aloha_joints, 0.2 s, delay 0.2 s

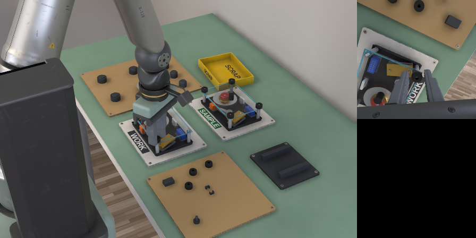R joints 71 22 -2 140 3 18 -105, 136 -309 862, 0 0 -100, -49 87 0, 25. Torso joints 528. Base. Camera -770 94 1657, 71 -36 -60, -46 -89 -2
[1.233, 0.386, -0.039, 2.446, 0.050, 0.312, -1.831, 0.22, 0.528, 0.000, 0.000, 0.000]

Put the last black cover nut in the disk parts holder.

[1.011, 0.399, -0.277, 2.445, 0.326, 0.333, -1.133, 0.22, 0.528, 0.000, 0.000, 0.000]
